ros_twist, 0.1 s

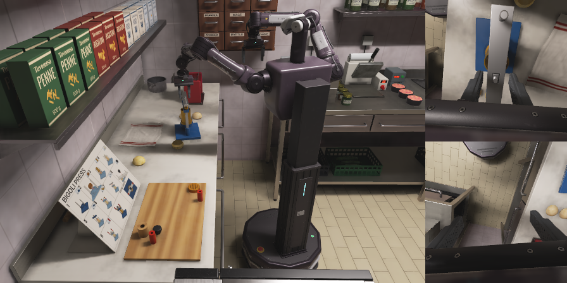R 440 74 430, 0 0 -100, 0 100 0, 110. L 434 510 256, 0 0 -100, 13 99 0, 42. Base. Camera -1294 823 973, 83 -23 -51, -28 -96 -2

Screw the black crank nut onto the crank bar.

right_twist: {linear: {x: 0.000, y: 0.000, z: 0.000}, angular: {x: 0.00, y: 0.00, z: 0.00}}
right_gripper: {position: 0.110}
left_twist: {linear: {x: 0.001, y: 0.002, z: 0.142}, angular: {x: 0.00, y: 0.00, z: 0.00}}
left_gripper: {position: 0.042}
cmd_vel: {linear: {x: 0.000, y: 0.000}, angular: {z: 0.00}}
